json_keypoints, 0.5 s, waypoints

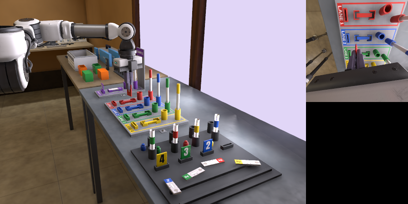R 698 116 927, -1 -1 -100, 100 -2 -1, 3. Base. Camera 147 -703 1239, 60 72 -36, 77 -64 -1
{"arm": {"points": [699.2, 117.3, 1046.6, 686.8, 115.9, 926.7, 709.5, 115.4, 926.6]}, "base": [0.0, 0.0, 0.000]}

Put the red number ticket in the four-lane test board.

{"arm": {"points": [683.2, 217.0, 1013.2, 672.6, 218.3, 893.3, 692.1, 213.7, 893.2]}, "base": [0.6, -0.1, -0.001]}
